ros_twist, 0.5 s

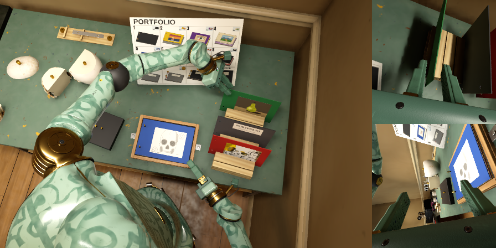R 333 77 916, 1 99 -17, 16 -16 -97, 82. L 611 237 936, 31 -65 -69, -75 -61 24, 24. Base. Camera 212 -58 2019, 17 24 -96, 82 -58 0

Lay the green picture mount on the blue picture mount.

right_twist: {linear: {x: 0.000, y: 0.000, z: 0.000}, angular: {x: 0.00, y: 0.00, z: 0.00}}
right_gripper: {position: 0.082}
left_twist: {linear: {x: -0.003, y: -0.003, z: -0.016}, angular: {x: 0.01, y: -0.01, z: 0.00}}
left_gripper: {position: 0.000}
cmd_vel: {linear: {x: 0.000, y: 0.000}, angular: {z: 0.000}}
